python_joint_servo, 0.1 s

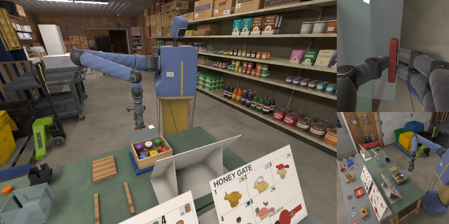R joints 111 54 -118 136 -73 -6 -37, 558 -278 893, 12 0 -99, -89 -44 -11, 8, tips 0 -16 176, 15 15 177, -15 15 178. Torso joints 657. Base. Camera 1524 -39 1485, -90 -3 -44, -2 100 -2
arm.servo_j([1.934, 0.940, -2.064, 2.381, -1.266, -0.113, -0.643])
arm.gripper.move(0.008)
arm.move_thumb(0.000, -0.016, 0.176)
arm.move_index(0.015, 0.015, 0.177)
arm.move_middle(-0.015, 0.015, 0.178)
torso.move(0.657)
base.move(0.000, 0.000, 0.000)

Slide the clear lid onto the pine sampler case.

arm.servo_j([1.928, 0.927, -2.058, 2.361, -1.263, -0.109, -0.647])
arm.gripper.move(0.000)
arm.move_thumb(0.000, 0.005, 0.165)
arm.move_index(0.015, -0.002, 0.170)
arm.move_middle(-0.015, -0.003, 0.170)
